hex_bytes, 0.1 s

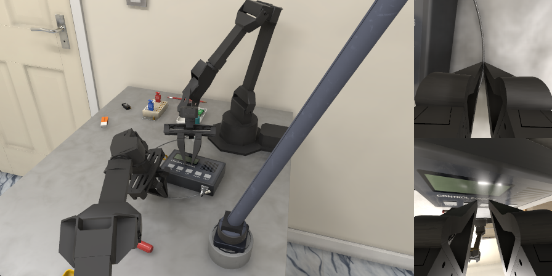R -27 548 693, 0 69 -72, 100 -1 -1, 16. L -90 595 602, 38 92 9, -22 18 -96, 2. Camera 608, 3 56 83, 100 -5 0

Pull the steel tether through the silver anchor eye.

800800800800800800C098657D680A7F97F07B7FFF
